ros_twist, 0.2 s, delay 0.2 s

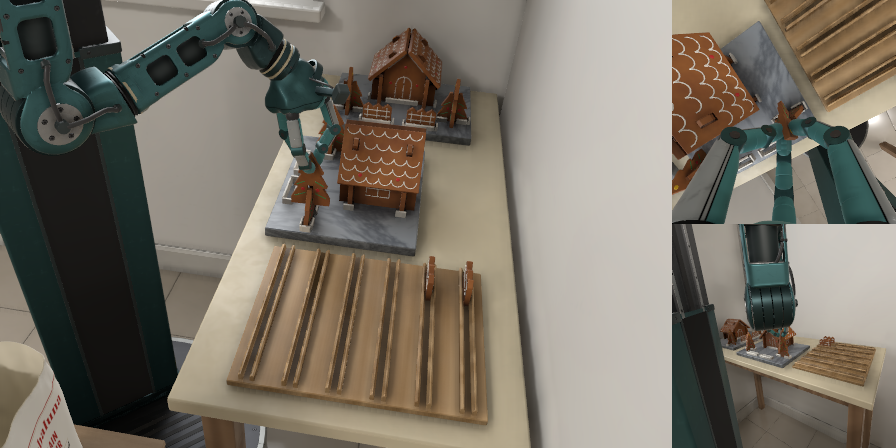R 119 332 129, 22 12 -97, -22 -96 -17, 4, tips 0 -8 149, 13 8 152, -6 4 150. Base. Camera 823 -107 658, -64 45 -62, 54 84 5

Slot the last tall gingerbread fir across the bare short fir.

twist: {linear: {x: 0.000, y: 0.000, z: -0.057}, angular: {x: 0.00, y: 0.00, z: 0.00}}
gripper: {position: 0.000}
thumb: {thumb_x: 0.000, thumb_y: 0.000, thumb_z: 0.000}
index: {index_x: 0.000, index_y: 0.000, index_z: 0.000}
middle: {middle_x: 0.000, middle_y: 0.000, middle_z: 0.000}
cmd_vel: {linear: {x: 0.000, y: 0.000}, angular: {z: 0.00}}
